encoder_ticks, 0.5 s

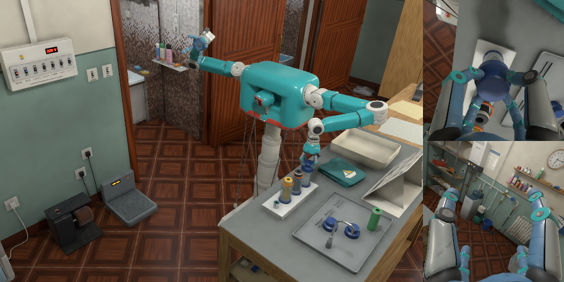R joints 46 82 15 129 -102 63 -32, 412 -292 1447, 90 44 -7, 39 -86 -33, 126, tips 0 -73 123, 72 0 123, 0 72 123, -72 0 123. L joints -1 98 -11 138 -93 76 -159, 258 406 985, -1 0 -100, -90 44 1, 42, tips 0 27 123, 28 0 123, 0 -28 122, -28 0 122. Torso joints 513. Base. Camera 1658 1071 1996, -61 -60 -52, -71 71 2
2567,2983,2218,3521,888,2764,1683,126,0,-73,123,72,0,123,0,72,123,-72,0,123,2041,3167,1928,3619,991,2917,243,42,0,27,123,28,0,123,0,-28,122,-28,0,122,513,0,0,2048

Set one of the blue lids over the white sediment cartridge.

2567,2983,2218,3521,888,2764,1683,126,0,-73,123,72,0,123,0,72,123,-72,0,123,2045,3160,1922,3617,987,2919,240,51,0,31,123,31,0,123,0,-33,123,-32,0,122,513,0,0,2048
